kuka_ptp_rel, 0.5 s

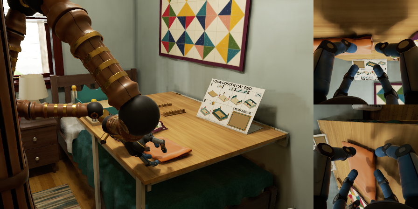R joints 66 50 -146 114 -26 -72 -36, 523 -150 65, 76 0 -65, -46 71 -54, 68, tips 0 -44 179, 43 0 179, 0 44 179, -43 0 179. L joints 3 -25 -25 110 -33 -42 -14, 524 62 66, 76 0 -65, -46 71 -53, 64, tips 0 43 179, 41 0 179, 0 -41 179, -42 0 179. Torso joints 567. Base. Camera -83 -1116 645, 51 81 -29, 85 -53 2

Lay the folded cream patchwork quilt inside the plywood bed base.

R: PTP_REL {A1 -0.65, A2 0.11, A3 10.83, A4 7.06, A5 22.12, A6 -5.99, A7 -8.99}
R: GRIP(70.3)
L: PTP_REL {A1 -4.26, A2 4.84, A3 6.17, A4 8.51, A5 16.01, A6 -20.78, A7 -21.13}
L: GRIP(69.9)
